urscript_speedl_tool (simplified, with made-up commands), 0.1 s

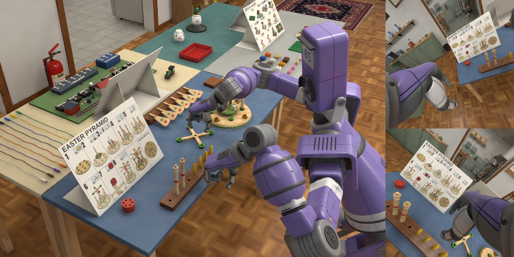R 22 937 1320, -4 100 2, -93 -5 36, 30, tips 15 15 124, 15 78 125, 6 43 74, -10 40 66. L 75 826 885, 0 100 0, 97 0 -26, 24, tips 15 -19 124, 15 -75 126, 6 -43 74, -10 -40 66. Base. Camera 1167, 0 58 81, 100 0 0

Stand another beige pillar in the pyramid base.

right: speedl(in_tool([0.276, 0.019, 0.035, -0.01, -0.01, 0.26]), a=5)
right: rq_move(174)
right: set_thumb([0.000, 0.000, 0.000])
right: set_index([0.000, 0.000, 0.000])
right: set_middle([0.000, 0.000, 0.000])
right: set_ring([0.000, 0.000, 0.000])
left: speedl(in_tool([0.000, 0.000, 0.000, 0.00, 0.00, 0.00]), a=5)
left: rq_move(191)
left: set_thumb([0.000, 0.000, 0.000])
left: set_index([0.000, 0.000, 0.000])
left: set_middle([0.000, 0.000, 0.000])
left: set_ring([0.000, 0.000, 0.000])
set_base([0.000, 0.000, 0.00])
